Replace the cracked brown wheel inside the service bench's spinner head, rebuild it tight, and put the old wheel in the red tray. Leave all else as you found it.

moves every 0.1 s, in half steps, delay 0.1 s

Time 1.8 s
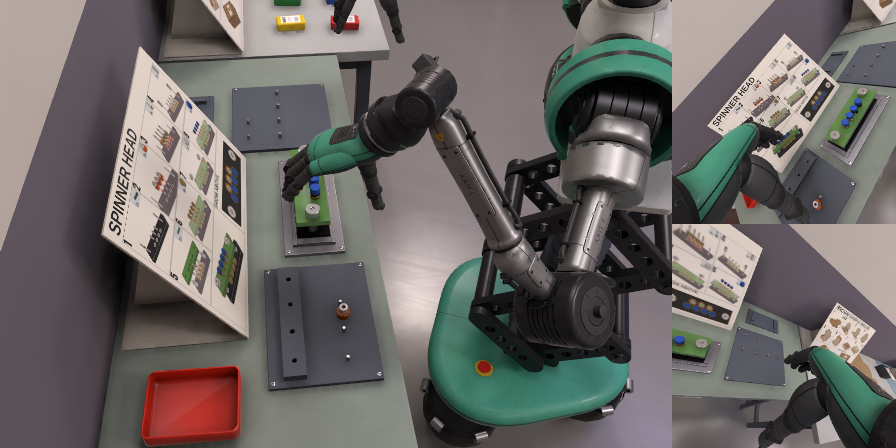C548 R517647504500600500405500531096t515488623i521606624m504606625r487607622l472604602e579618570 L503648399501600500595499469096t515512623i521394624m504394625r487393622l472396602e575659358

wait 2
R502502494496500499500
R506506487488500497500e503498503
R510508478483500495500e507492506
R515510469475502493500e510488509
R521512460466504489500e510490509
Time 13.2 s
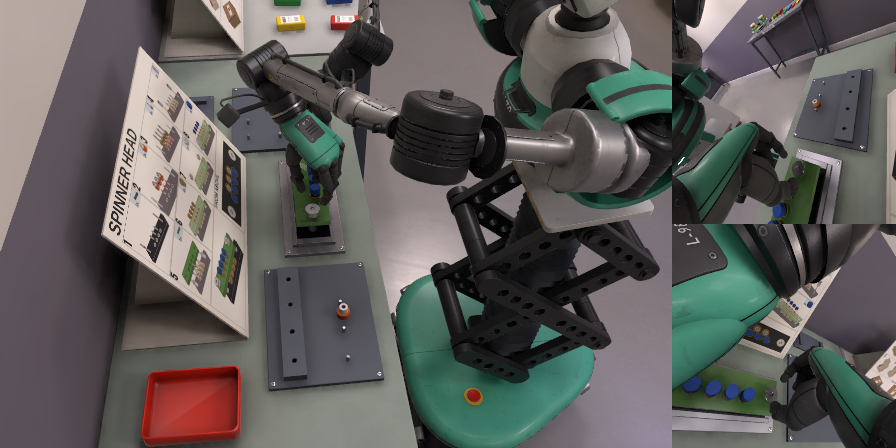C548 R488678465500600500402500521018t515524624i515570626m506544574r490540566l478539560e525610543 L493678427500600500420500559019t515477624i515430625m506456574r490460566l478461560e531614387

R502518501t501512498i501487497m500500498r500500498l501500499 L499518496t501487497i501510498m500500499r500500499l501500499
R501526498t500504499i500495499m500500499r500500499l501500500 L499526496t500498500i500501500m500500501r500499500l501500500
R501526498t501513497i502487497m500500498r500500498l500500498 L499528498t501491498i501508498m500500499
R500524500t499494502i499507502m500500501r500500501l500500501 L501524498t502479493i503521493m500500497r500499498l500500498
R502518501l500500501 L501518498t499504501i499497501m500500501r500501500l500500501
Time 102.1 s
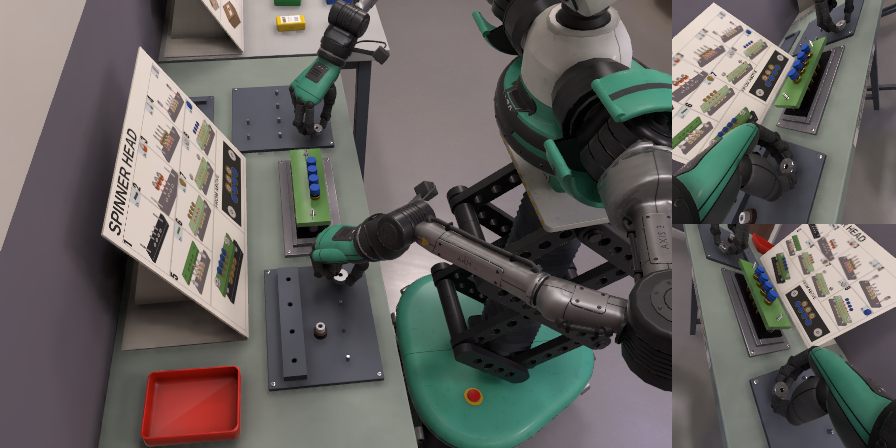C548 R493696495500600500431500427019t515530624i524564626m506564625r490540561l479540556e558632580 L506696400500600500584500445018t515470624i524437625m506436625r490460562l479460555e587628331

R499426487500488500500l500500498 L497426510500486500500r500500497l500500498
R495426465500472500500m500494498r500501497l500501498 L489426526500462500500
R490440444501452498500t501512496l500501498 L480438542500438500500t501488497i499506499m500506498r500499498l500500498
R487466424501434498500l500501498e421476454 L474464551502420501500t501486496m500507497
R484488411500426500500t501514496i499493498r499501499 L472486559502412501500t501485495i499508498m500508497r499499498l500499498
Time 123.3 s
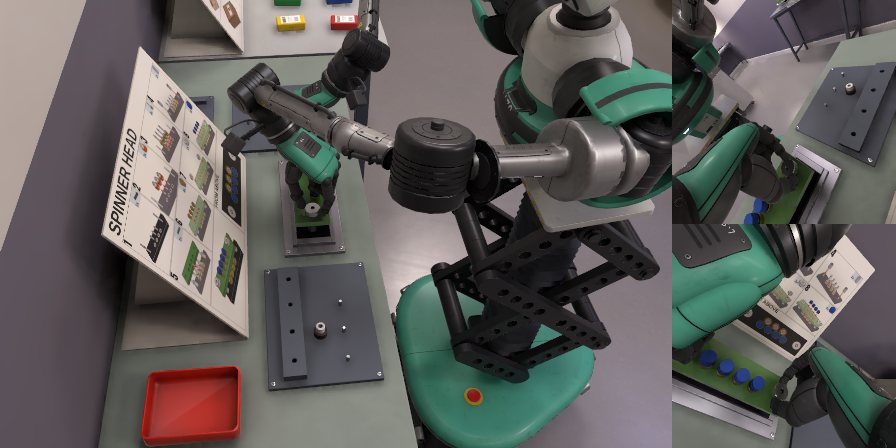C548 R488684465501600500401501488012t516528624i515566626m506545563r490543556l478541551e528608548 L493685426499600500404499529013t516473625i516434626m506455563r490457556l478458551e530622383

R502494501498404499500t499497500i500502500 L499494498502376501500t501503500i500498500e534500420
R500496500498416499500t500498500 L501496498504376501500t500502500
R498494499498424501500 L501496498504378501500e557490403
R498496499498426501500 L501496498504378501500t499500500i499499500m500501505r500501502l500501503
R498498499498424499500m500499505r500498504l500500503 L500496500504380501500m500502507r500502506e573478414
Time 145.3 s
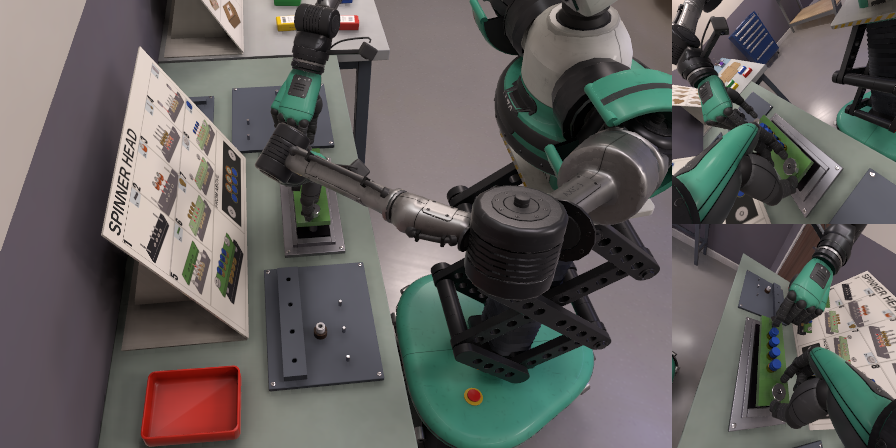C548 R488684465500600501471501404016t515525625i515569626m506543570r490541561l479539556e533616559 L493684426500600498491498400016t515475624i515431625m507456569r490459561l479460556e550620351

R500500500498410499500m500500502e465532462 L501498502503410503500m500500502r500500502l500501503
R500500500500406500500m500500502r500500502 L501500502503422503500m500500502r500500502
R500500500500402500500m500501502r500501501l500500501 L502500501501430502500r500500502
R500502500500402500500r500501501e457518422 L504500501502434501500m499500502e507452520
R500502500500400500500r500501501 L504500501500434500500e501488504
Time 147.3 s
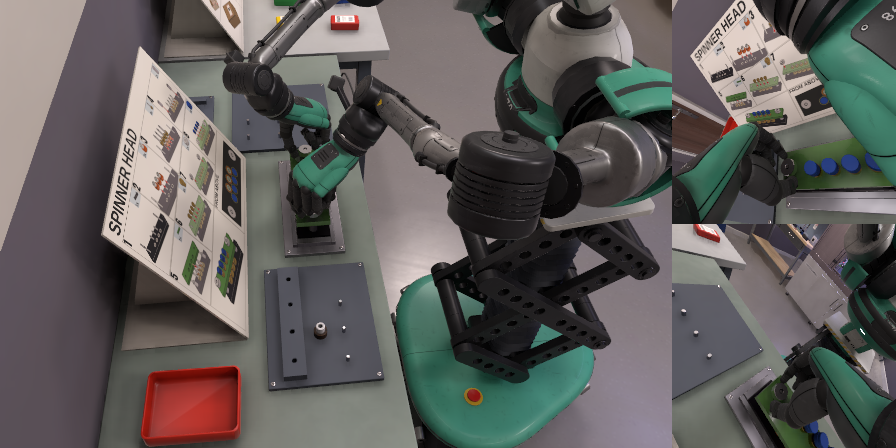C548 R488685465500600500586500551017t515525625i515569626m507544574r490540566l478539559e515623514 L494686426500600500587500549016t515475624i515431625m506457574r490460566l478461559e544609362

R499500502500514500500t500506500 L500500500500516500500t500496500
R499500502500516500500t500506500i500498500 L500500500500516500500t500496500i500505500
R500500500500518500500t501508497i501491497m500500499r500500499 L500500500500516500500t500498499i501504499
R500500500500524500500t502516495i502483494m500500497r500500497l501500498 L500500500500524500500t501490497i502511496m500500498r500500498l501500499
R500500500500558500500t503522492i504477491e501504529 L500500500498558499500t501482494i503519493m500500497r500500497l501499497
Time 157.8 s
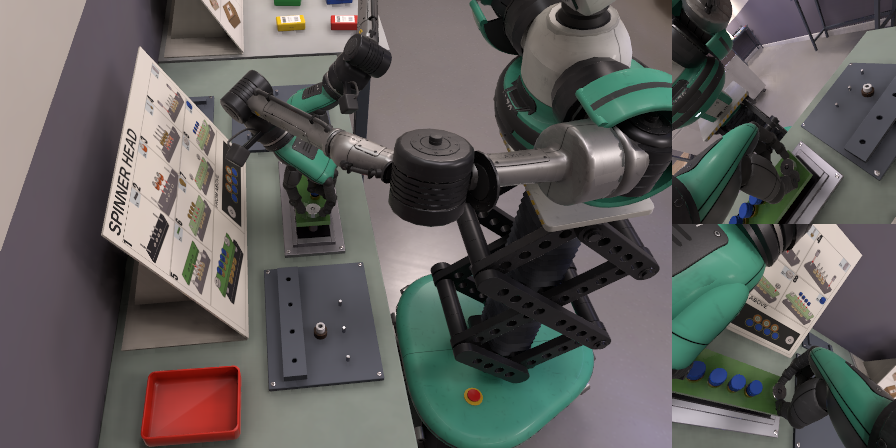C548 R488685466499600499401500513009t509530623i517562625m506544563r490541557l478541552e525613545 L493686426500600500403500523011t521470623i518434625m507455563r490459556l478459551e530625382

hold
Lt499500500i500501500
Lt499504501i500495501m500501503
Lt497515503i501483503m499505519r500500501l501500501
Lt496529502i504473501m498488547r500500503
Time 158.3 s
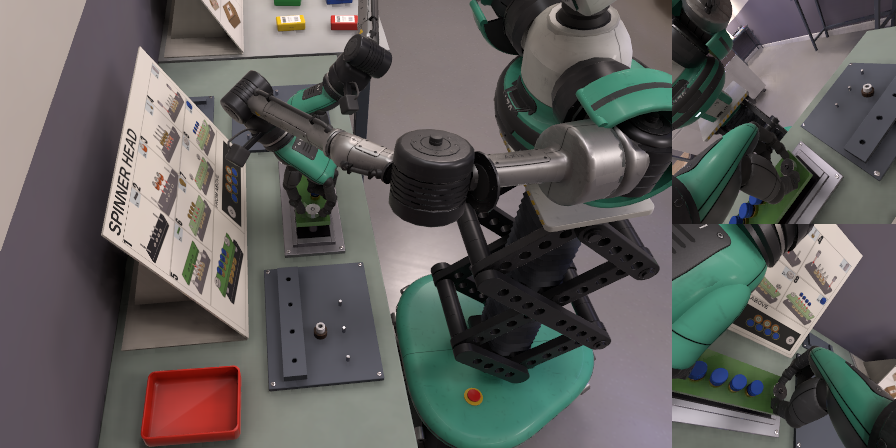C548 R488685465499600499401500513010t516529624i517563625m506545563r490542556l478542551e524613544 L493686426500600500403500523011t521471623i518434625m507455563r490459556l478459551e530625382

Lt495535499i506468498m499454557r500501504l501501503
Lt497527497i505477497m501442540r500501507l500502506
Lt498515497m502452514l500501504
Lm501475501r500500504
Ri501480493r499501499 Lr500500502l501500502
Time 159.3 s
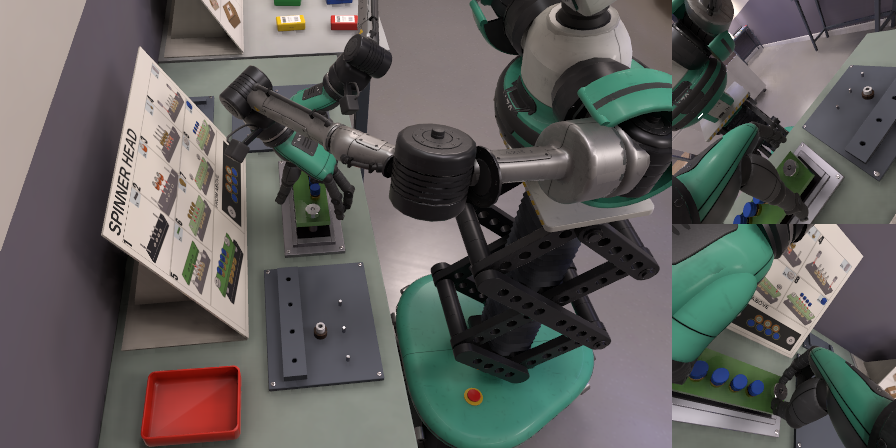C548 R488685465500600499401500512011t515528624i516564626m506545563r490543556l478542551e524613544 L493684426500600500403500523091t515508624i524402626m506403626r490460566l479461560e531622382

R500484500t500498500i500501500 L504470462502428501500i500511500m500512500e525486438
R501472498t500495500i500505500m500500501r500500501l500500501 L505488452502408501500t500496498i500512500m500512500e540498413
R503452503502498499500t500493500i499509499m500499505r500498503l500499504 L504498447502398501500t500492499i500512500m500512500e549508403
R505438512502494499500t500494500m500498507r499499506l500499503 L504500445502394501500t500490500i500512500m500512500e563512397
R514444539500480500500i499504500m500498508r499499504l501498505 L506498446502394501500t500488500i500505500m500505500e575510398
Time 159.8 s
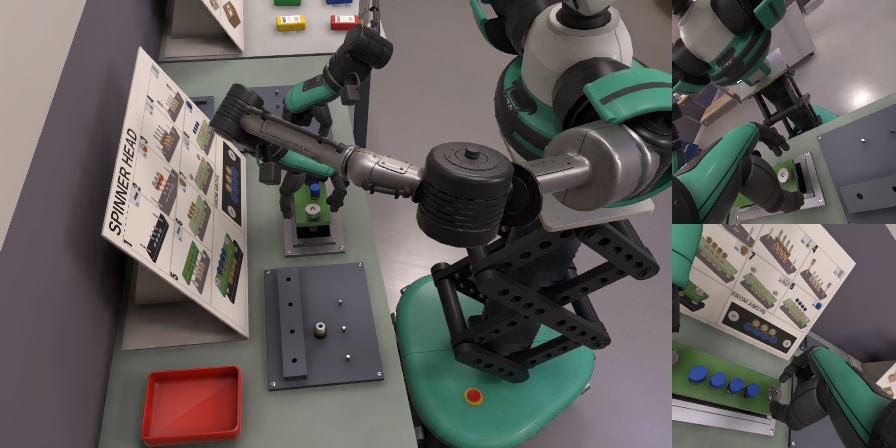C548 R488679465500600500401500512020t516523624i517570626m506545564r491541557l478541552e526611545 L494676416499600499409499457056t515493624i524422625m506423625r490460566l479461560e539619366

R523464568500464500500i499501500m500500506l500500503 L506498448502394501500t500489500i500505500m500504500e585504405
R532484589500454500500m500501504r500500502l500500503 L505498450502394501500t500489500e595498414
R535494594500450500500r500500502l500500502 L506498448502394501500t500498499i500504499m500504499r500500499e602504422
R534498590500452500500r500500502 L506498446501396502500t500500499i500501500m500501500r500500499e605504431
R532502583501456498500m500500501r500500502 L506500446501396502500t500499500r500500499e604510443
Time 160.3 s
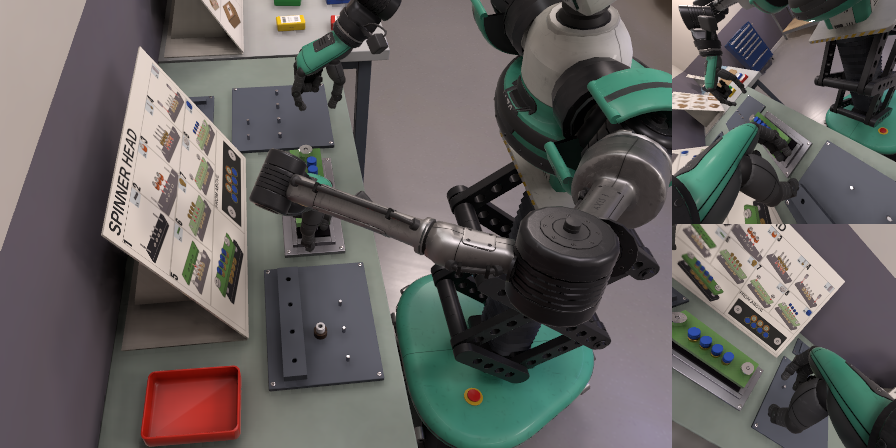C548 R494671483500600500402500481025t516519624i515574625m506544573r490540563l478540558e545615569 L495676402500600499484499401032t515478624i524431625m506431625r490460566l479461560e561620342

R523500562500466500500r500500502l501500501 L504498445501396502500t501490499i500503500m500503499r500500499l500500499
R514500541500476500500r500500502 L506498446502394501500t500500501i500499500m500499500r500500501l501500500
R507502520 L506500448502394501500t500500501i500499500r500500501
Rl500499501 L504498447502394501500t499502501l500500501
L504500447502394501500
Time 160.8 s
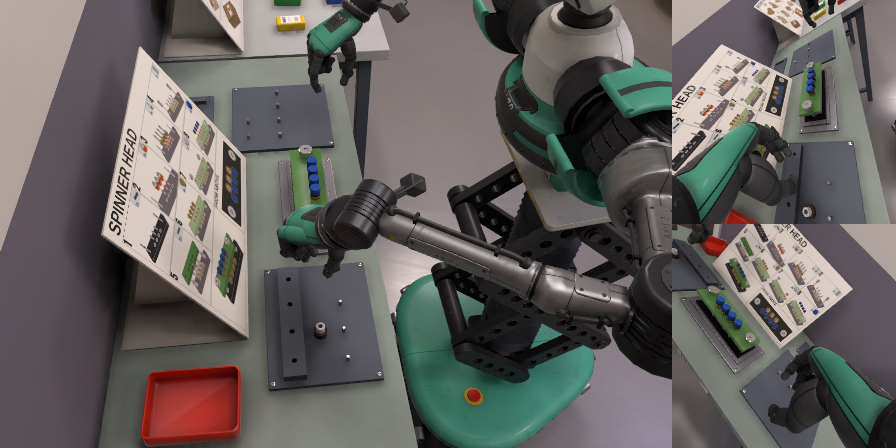C548 R500671497500600499411499455025t516519624i515574625m506544574r490540565l479540559e565626582 L497676388500600500571500430030t515476624i524431625m506431625r490460566l479461559e586624331

L504504447499396502500
L503526457499412502500
L502552468498432499500
L501560480498460499500
L501550490498484499500
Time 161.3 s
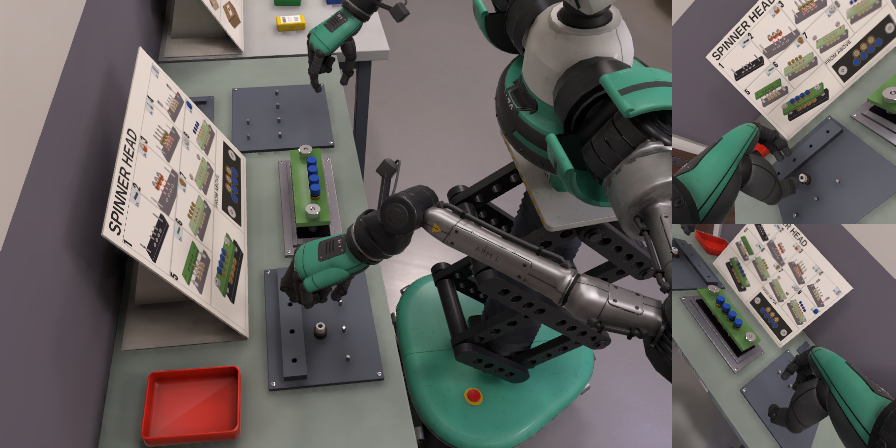C548 R500671497500600500411500455025t516519624i515574625m506544574r490540566l479539560e565626582 L498681377500600501600500505030t515476625i524431625m506431625r490460566l478461560e593628330

R500498500 L501528498
L500510500
hold
hold
hold
L501510498t500497499
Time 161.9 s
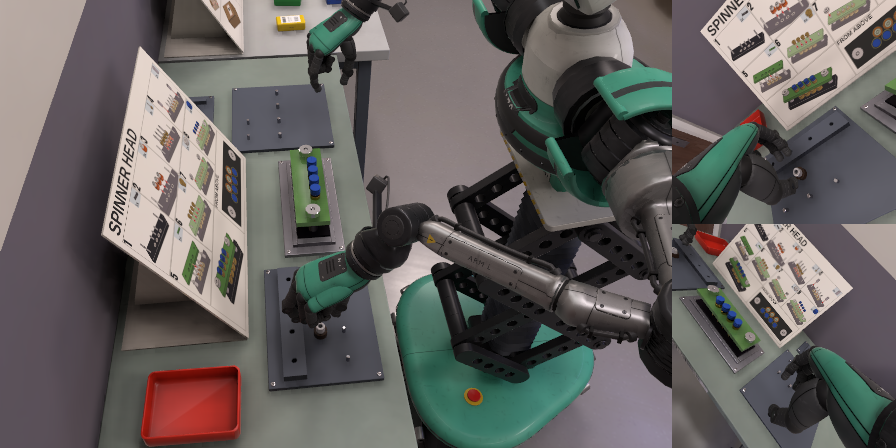C548 R500671497500600500411500455025t516519624i515574625m506544574r490540566l479539560e565626582 L498688376500600500599500512030t515476625i524431625m506431625r490460566l478461560e592629330

L501520496t501491498i500503499m500503499r500500499l500500499
L501528496t500498500i500502500m500502500r500500499
L501530498t500496499i500502499m500502499
L500526500t501489497i499505499m500505498r500500498l501499498
L502520501t500502501i500500501m500500501r500500501l501500500
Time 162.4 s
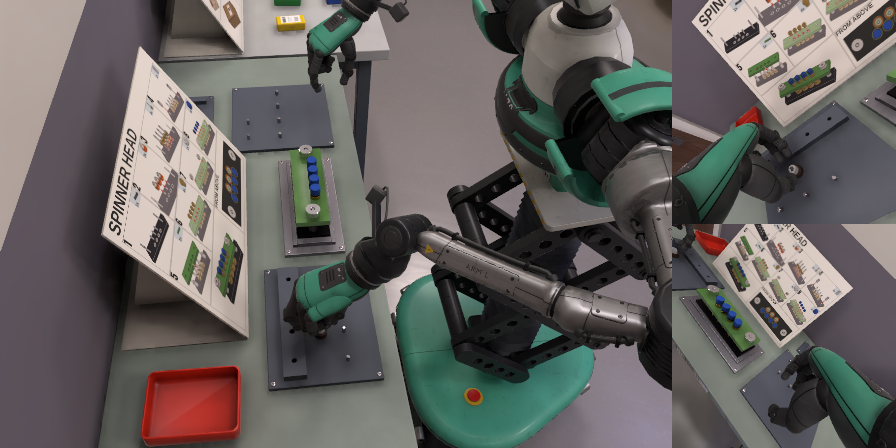C548 R500671497500600500411500455025t516519624i515574625m506544574r490540566l479539560e565626582 L498693375500600500599500512023t515471624i524433625m506433625r490460565l478461559e592629330

L500510500i500499501
L500504500t499508502
Ll500500501
hold
Lt500496500i500503500m500504500
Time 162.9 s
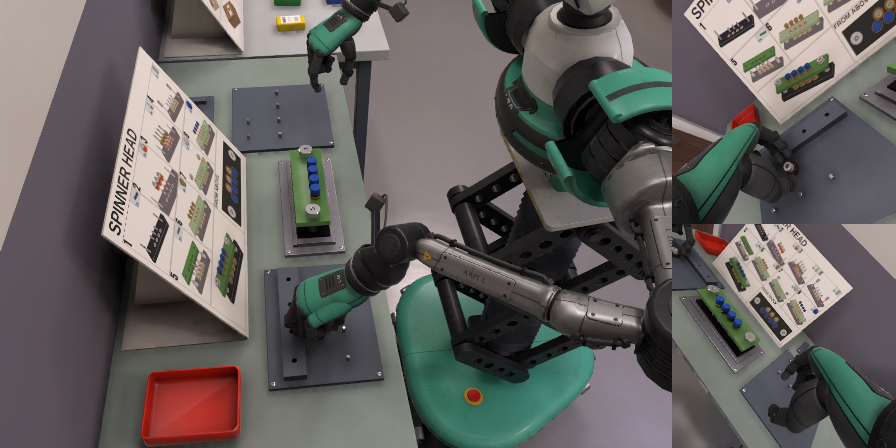C548 R500671497500600500411500455025t516519624i515574625m506544574r490540566l479539560e565626582 L498696375500600500599500512025t515473625i523433625m506433626r490460566l479461560e591630330

Lt500494500i500505500m500506500
Lm500506500
Lt500495500i500505500m500506500
Lt500495500i500505500m500506500
Lt500495500i500505500m500506500
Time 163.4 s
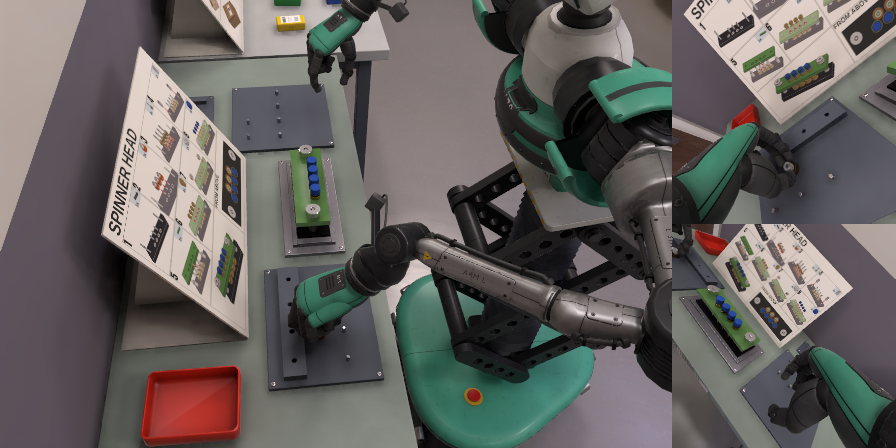C548 R500671497500600500411500455025t516519624i515574625m506544574r490540566l479539560e565626582 L498696375500600500599500512011t515466625i524439625m506441626r490460566l479461560e591630330

Lt500495500i500505500m500506499
Lt500500499i500506500m500501499
Lt500494498i500502499m500503498r500500499
Lt501488496i499503498m500505497r500500497l500500498
Lt502484495i499503498m500507497
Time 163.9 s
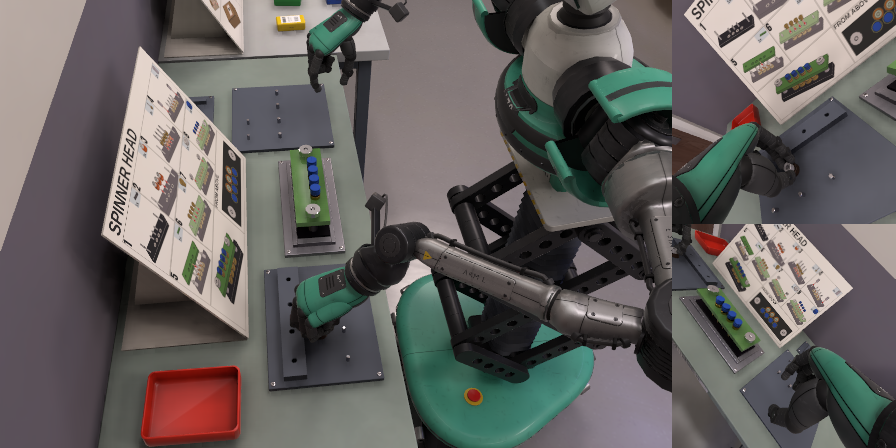C548 R500671497500600500411500455025t516519624i515574625m506544574r490540566l479539560e565626582 L498696375500600500599500512006t515465625i524444626m506444626r490460566l479461560e591630330

Lt501488496m499506497r500500497l501500497
L500496500r500500497
L500482500t500490497r500500497l501499497
L499464498r500500497
L493446481
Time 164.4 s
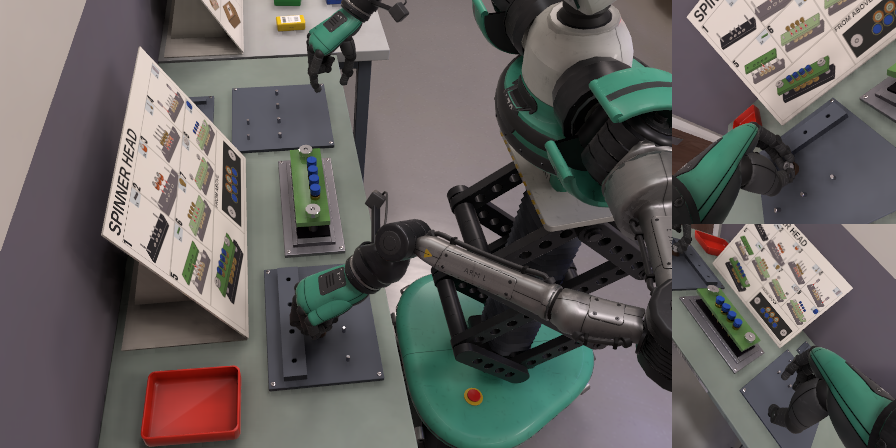C548 R500671497500600500411500455025t516519624i515574625m506544574r490540566l479539560e565626582 L498694375500600500599500512004t516463624i524443625m506444625r490460561l479460555e592630330

L482440458i498505498m500506498r500499497l500500498
L467460431
L451484412
L433498412t500489496i499505498r499499498l500499498
L417500424t500488496i499506498m500507497e444478508
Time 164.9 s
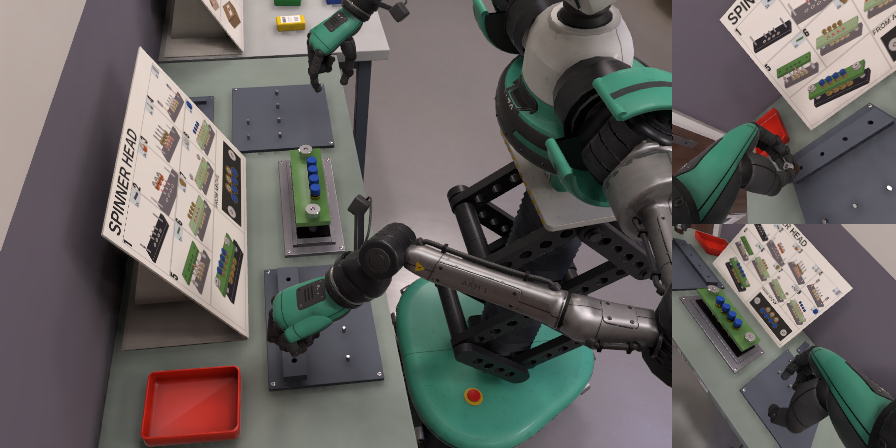C548 R500671497500600500411500455025t516519624i515574625m506544574r490540566l479539560e565626582 L490685359500600500599500512004t516463624i523443625m506444626r490459558l479460553e593629330

L404500441t500486495e423470517
L396498456i499507497m500508496r500498499l500499499
L392498469
L397500477
L424508484i498506498
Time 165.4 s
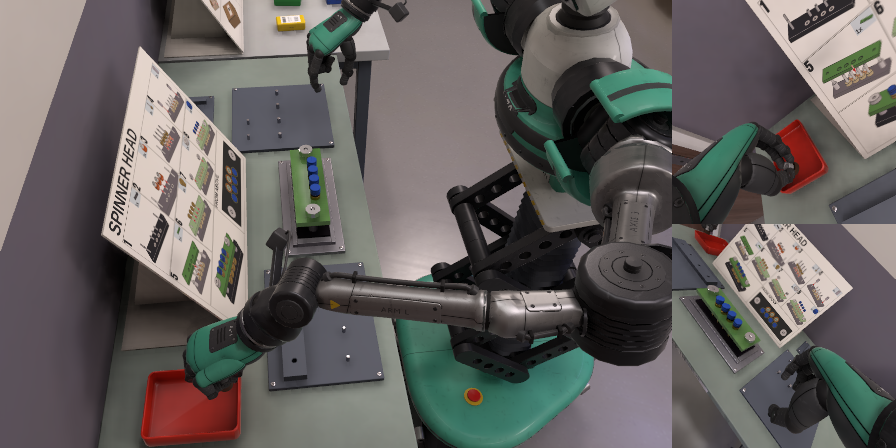C548 R500671497500600500411500455025t516519624i515574625m506544574r490540566l479539560e565626582 L463685346501600500599499512004t516463624i524444625m506444626r490457556l478458551e573623335

L455514490
L480510497
Lt499489496i499506498m500507497
Lt499491497i499505498m500506497
hold
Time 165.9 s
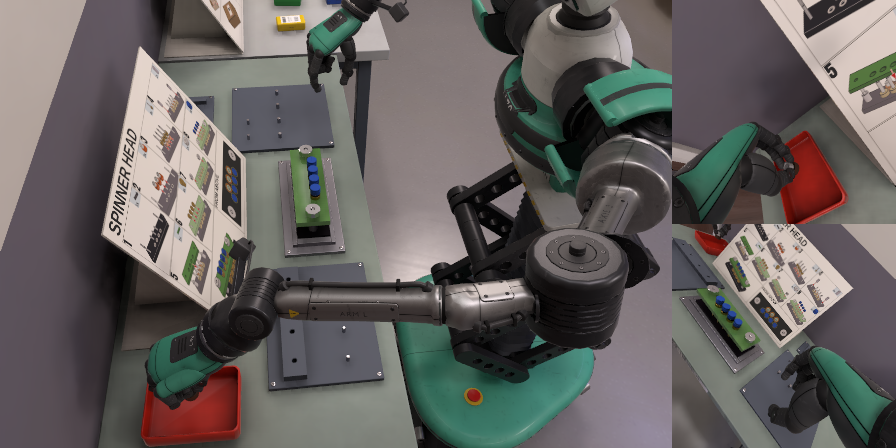C548 R500671497500600500411500455025t516519624i515574625m506544574r490540566l479539560e565626582 L455687344500600500599500512004t516463624i524443625m506444626r490457556l478458551e562624341

Li499504499
hold
hold
L501516498
L501534498
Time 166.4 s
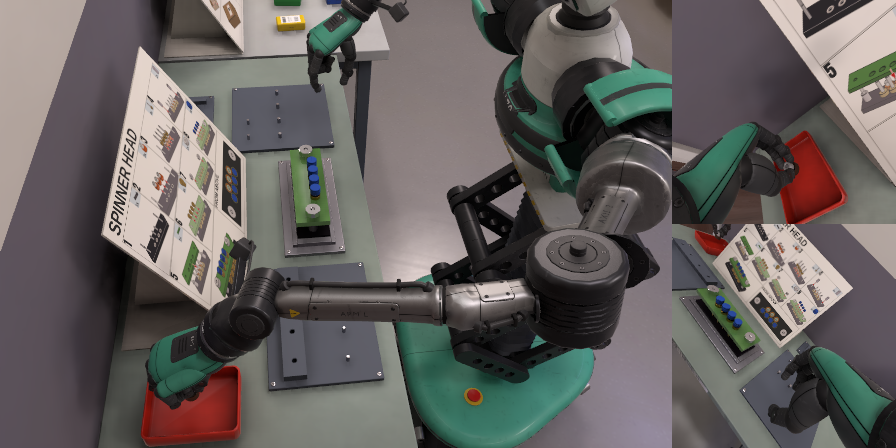C548 R500671497500600500411500455025t516519624i515574625m506544574r490540566l479539560e565626582 L455687344500600500599500512005t515463624i524443625m506444626r490457556l478458551e562624341

L500544500
L500542500e491510504
L502534501e491504504
L502520501
L502510501
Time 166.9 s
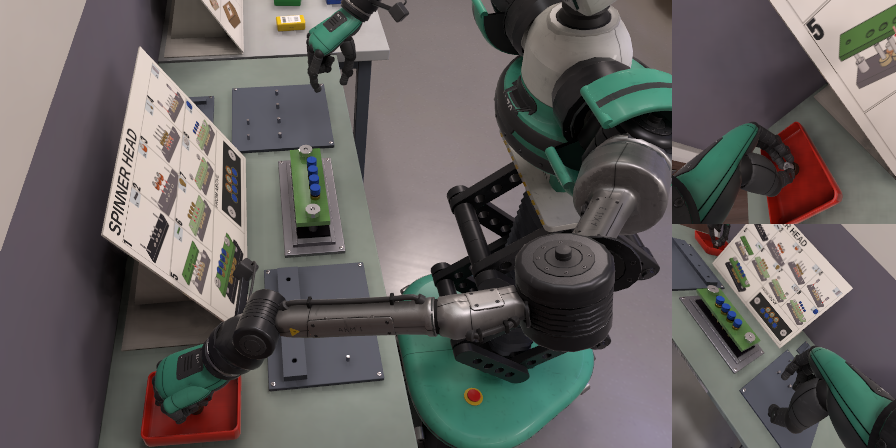C548 R499671497500600500411500455025t516519624i515574625m506544574r490540566l479539560e565626582 L455697344500600500599500512005t515463624i524443625m506444626r490457556l478458551e561627341

L500504500
L500502500
R500500500 Lt499488497i499505498
L500502500501500498500t499491497i499504498m500505498
Lt500497499i500501500m500502500
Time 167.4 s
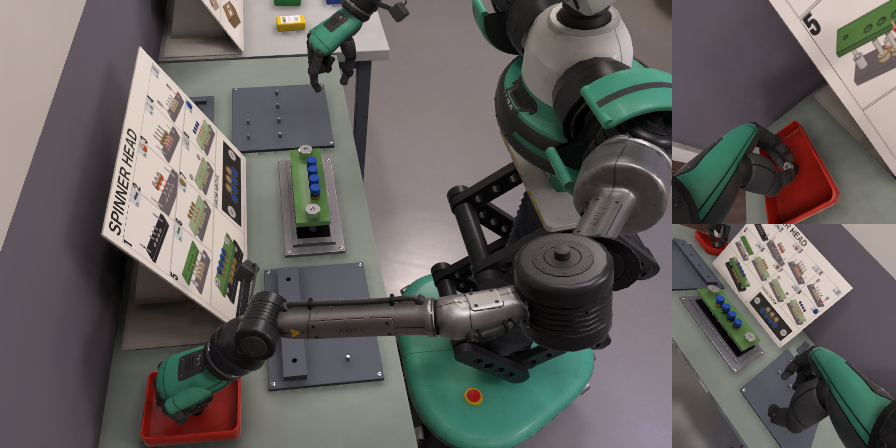C548 R500671497500600500411500455025t516519624i515574625m506544574r490540566l479539560e565626582 L455698344500600500599500512005t515464624i524444625m506444625r490457556l478458551e561627341

Lt500500499i500499500m500499500
Lt500501500i500498500m500498500
Lt500501500i500498500m500497500
Lt500502500i500497500m500497500
Lt500505499i500495500m500492500r500501501l500501501
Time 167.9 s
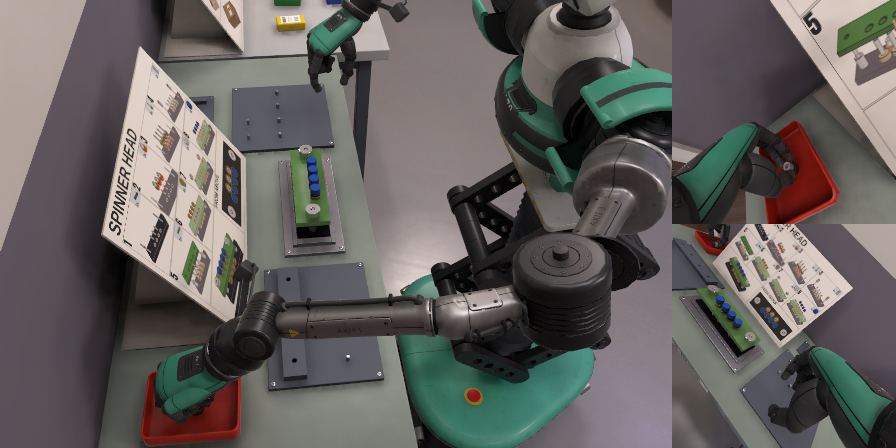C548 R500671497500600500411500455025t516519624i515574625m506544574r490540566l479539560e565626582 L455698344500600500599500512009t515466625i524441625m506443625r490457556l478458551e560627342

Lt500508500i500492500m500488501r500501502
Lt500506500i500494500m500488501r500502506l501502505
Lr500501504l501501503
L500496500m501500500r500501507l501501506
L500484500m500503500
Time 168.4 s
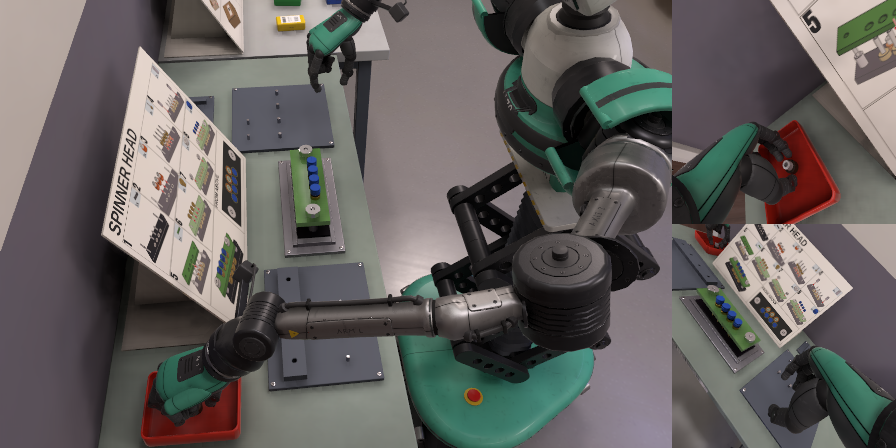C548 R500671497500600500411500455025t516519624i515574625m506544574r490540566l479539560e565626582 L455698344500600500599500512026t515473624i524433625m506430625r490459561l479460555e560627342

L500470500r500501503l500501504
L500450500r500500502
L504434501l500500501
L515428506
L530430510
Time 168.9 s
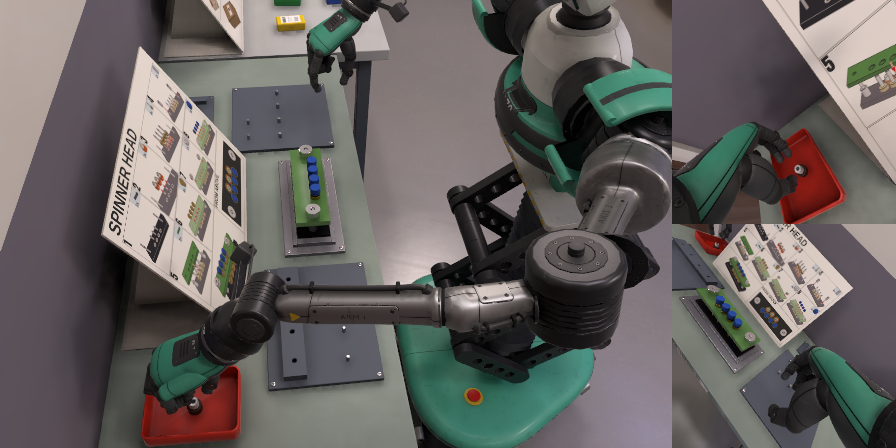C548 R500671497500600500411500455025t516519624i515574625m506544574r490540566l479539560e565626582 L455687344500600500599500512025t515473624i524433625m506433625r490460566l478461560e562624341

L553442518e552478475
L574456524
L586468527
L592476529
L589478530
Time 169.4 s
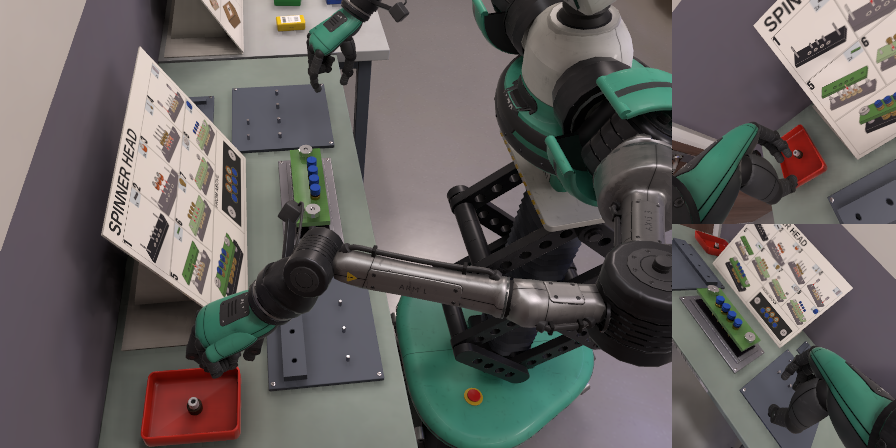C548 R500671497500600500411500455025t516519624i515574625m506544574r490540566l479539560e565626582 L472674350500600500599500512025t515473624i524433625m506433625r490459566l479461560e577621334

L582480528
L562484523501500498500
L541490515
L519496507
L506500502
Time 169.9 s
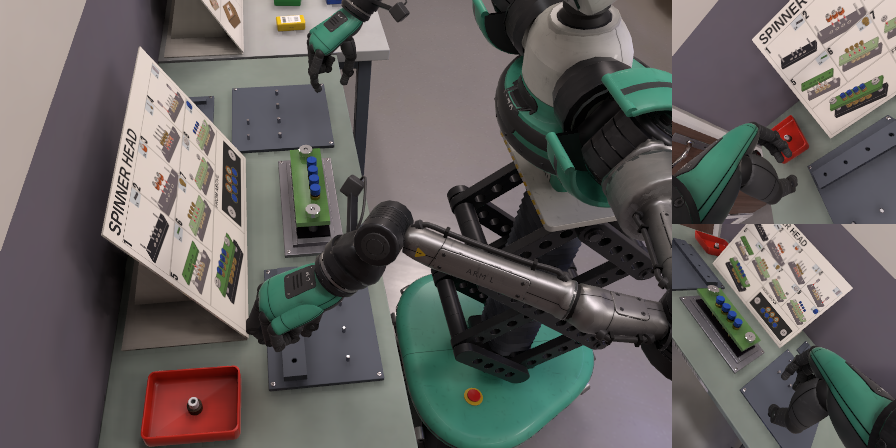C548 R500671497500600500411500455025t516519624i515574625m506544574r490540566l479539560e565626582 L489670356500600500599500512025t515473624i524433625m506433625r490459566l479461560e593626330

hold
hold
hold
hold
hold
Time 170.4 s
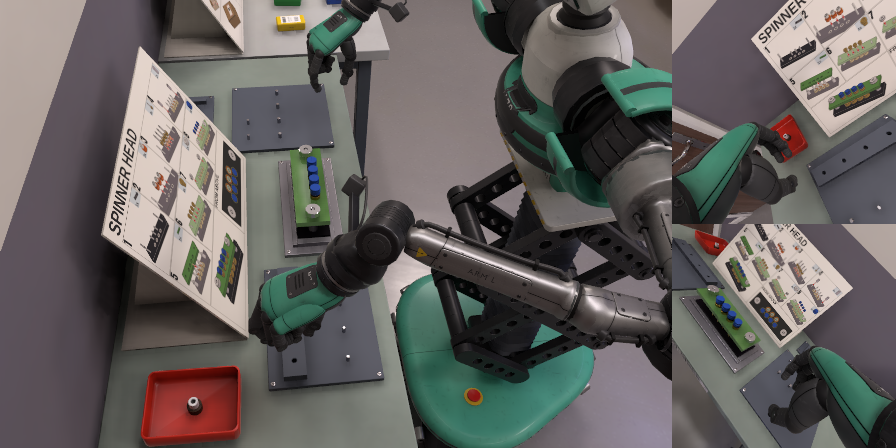C548 R500671497500600500411500455025t516519624i515574625m506544574r490540566l479539560e565626582 L489670356500600500599500512025t515473624i524433625m506433625r490459566l479461560e593626330

hold
hold
hold
hold
hold
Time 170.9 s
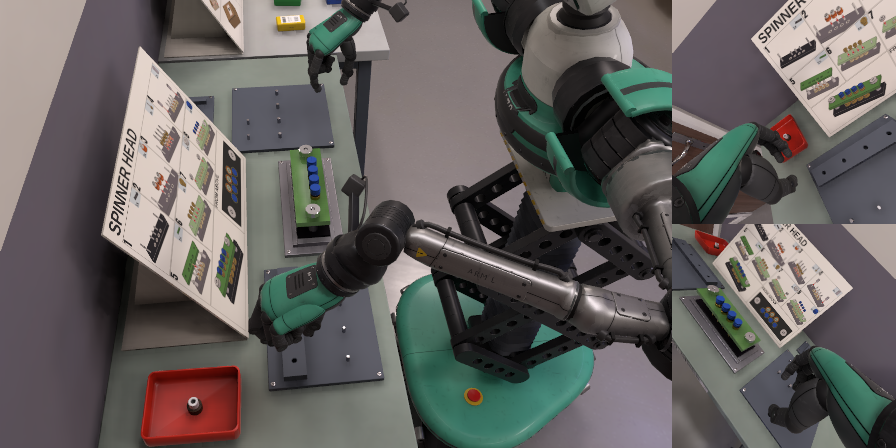C548 R500671497500600500411500455025t516519624i515574625m506544574r490540566l479539560e565626582 L489670356500600500599500512025t515473624i524433625m506433625r490459566l479461560e593626330

done
